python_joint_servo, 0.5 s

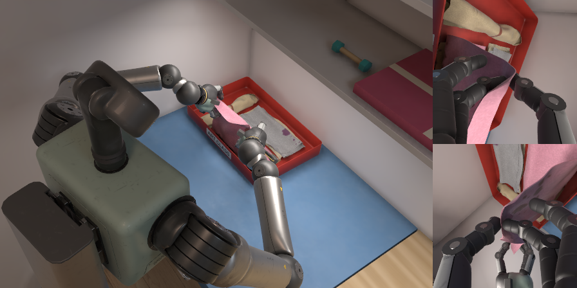R joints 33 16 -49 101 -21 -49 -101, 641 89 188, 70 50 -51, -66 16 -74, 0, tips 0 -13 146, 23 38 147, 0 5 142, -23 38 147. L joints 50 52 -57 104 -48 -55 -67, 683 290 180, 73 12 -67, 67 10 74, 0, tips 0 11 146, 23 -30 147, 0 -4 139, -23 -30 147. Torso joints 795. Base. Camera -284 -606 1349, 50 47 -73, 69 -73 1
right.servo_j([0.572, 0.288, -0.855, 1.755, -0.360, -0.860, -1.762])
right.gripper.move(0.000)
right.move_thumb(0.000, -0.013, 0.146)
right.move_index(0.023, 0.038, 0.147)
right.move_middle(0.000, 0.005, 0.142)
right.move_ring(-0.023, 0.038, 0.147)
left.servo_j([0.880, 0.905, -0.997, 1.815, -0.843, -0.964, -1.174])
left.gripper.move(0.000)
left.move_thumb(0.000, 0.011, 0.146)
left.move_index(0.023, -0.030, 0.147)
left.move_middle(0.000, -0.004, 0.139)
left.move_ring(-0.023, -0.030, 0.147)
torso.move(0.795)
base.move(0.000, 0.000, 0.000)

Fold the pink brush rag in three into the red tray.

right.servo_j([0.592, 0.282, -0.866, 1.661, -0.335, -0.784, -1.788])
right.move_thumb(0.000, -0.008, 0.144)
right.move_middle(0.000, -0.002, 0.138)
left.servo_j([0.889, 0.886, -1.056, 1.727, -0.684, -0.891, -1.328])
left.move_thumb(0.000, 0.008, 0.144)
left.move_index(0.023, -0.031, 0.147)
left.move_middle(0.000, 0.003, 0.135)
left.move_ring(-0.023, -0.029, 0.147)
